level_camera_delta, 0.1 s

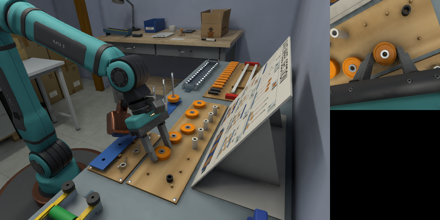R -37 381 449, 29 93 -24, -64 0 -77, 51. Camera 397, -3 49 87, 100 6 0

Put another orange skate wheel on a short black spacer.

R500500500500500500485
